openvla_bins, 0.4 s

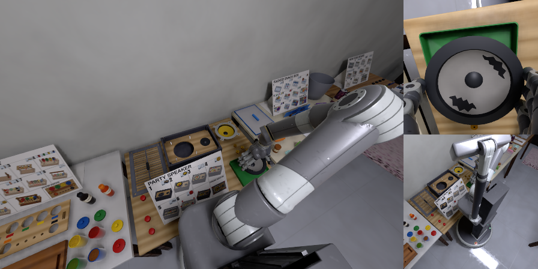R 335 168 921, 2 64 77, -97 20 -14, 152, tips 0 -85 177, 30 90 178, 0 96 175, -30 90 178. Base. Camera 940, 0 -64 -77

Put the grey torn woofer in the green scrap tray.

129 144 150 128 127 127 239 128 128 128 128 128 128 128 128 128 128 128 128 128 128 128
